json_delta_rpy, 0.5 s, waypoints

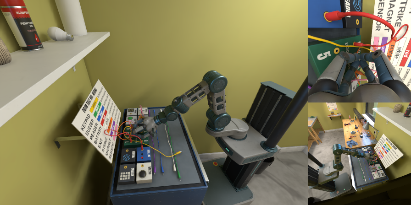R 752 -73 1036, 84 -13 -53, 26 -76 60, 4, tips 0 -11 158, 14 0 155, 0 12 156, -12 0 156. Base. Camera 771 561 1676, -19 -81 -55, -97 23 -1

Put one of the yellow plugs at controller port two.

{"arm": {"position": {"x": 0.2, "y": 0.0, "z": -3.8}, "grip": 0.00, "thumb": {"thumb_x": 0.0, "thumb_y": 1.1, "thumb_z": -0.5}, "index": {"index_x": -23.0, "index_y": 0.0, "index_z": -15.0}, "middle": {"middle_x": 0.0, "middle_y": -22.0, "middle_z": -14.1}, "ring": {"ring_x": 3.0, "ring_y": 0.0, "ring_z": 1.0}}}
